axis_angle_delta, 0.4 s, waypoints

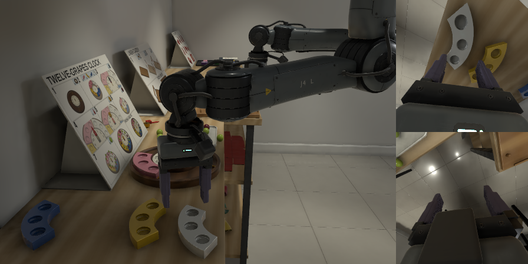R 300 -250 123, 0 0 -100, 0 -100 0, 94. L 321 408 66, 0 0 -100, 84 54 0, 66. Base. Camera 107 951 403, 31 -89 -33, -95 -33 0

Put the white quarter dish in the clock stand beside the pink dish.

right position: 0.0 0.0 0.0
left position: -2.0 1.9 -0.8; rotation: 0.12 0.33 -0.94 1.1
